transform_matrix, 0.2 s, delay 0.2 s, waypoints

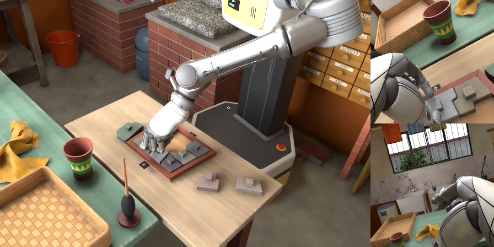R 512 -101 1010, 42 75 -51, 89 -23 39, 104, tips 9 -10 133, 25 112 135, 7 113 135, -11 113 131. L 680 289 722, -3 -14 -99, -97 -22 6, 12, tips 16 -31 123, 19 -71 123, 7 -48 73, -11 -45 65. Camera 1040 878 1365, -47 -62 -63, -81 58 4
right matrix: -0.170 0.893 0.416 0.512 0.620 -0.232 0.750 -0.101 0.766 0.385 -0.515 1.010; gripper: 0.104; thumb: 0.009 -0.010 0.133; index: 0.025 0.112 0.135; middle: 0.007 0.113 0.135; ring: -0.011 0.113 0.131
left matrix: 0.224 -0.974 -0.031 0.680 -0.966 -0.217 -0.139 0.289 0.129 0.061 -0.990 0.722; gripper: 0.012; thumb: 0.016 -0.031 0.123; index: 0.019 -0.071 0.123; middle: 0.007 -0.048 0.073; ring: -0.011 -0.045 0.065

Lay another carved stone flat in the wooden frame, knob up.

right matrix: -0.170 0.893 0.417 0.512 0.620 -0.231 0.750 -0.102 0.766 0.386 -0.514 1.009
left matrix: 0.223 -0.974 -0.032 0.680 -0.966 -0.217 -0.142 0.290 0.131 0.063 -0.989 0.725; gripper: 0.013; thumb: 0.016 -0.030 0.123; index: 0.018 -0.072 0.124; middle: 0.007 -0.047 0.079; ring: -0.011 -0.044 0.070
